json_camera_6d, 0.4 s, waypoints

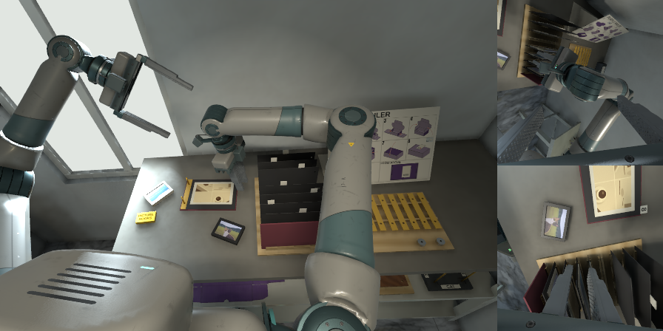R -22 59 891, 25 69 68, 34 -72 61, 26. L -184 -139 674, 86 44 27, 50 -82 -28, 126. Base. Camera 907, -6 -67 -74
{"right": {"position": [-0.022, 0.059, 0.891], "rotation": [-0.906, -0.079, 0.415, 0.340, -0.720, 0.605], "gripper": 0.026}, "left": {"position": [-0.184, -0.139, 0.674], "rotation": [-0.095, -0.372, 0.923, 0.504, -0.818, -0.278], "gripper": 0.126}, "base": [0.000, 0.000, 0.000]}

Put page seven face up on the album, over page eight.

{"right": {"position": [0.080, 0.082, 0.838], "rotation": [-0.951, 0.216, 0.221, 0.002, -0.712, 0.702], "gripper": 0.023}, "left": {"position": [-0.184, -0.139, 0.674], "rotation": [-0.096, -0.373, 0.923, 0.505, -0.817, -0.278], "gripper": 0.126}, "base": [0.000, 0.000, 0.000]}
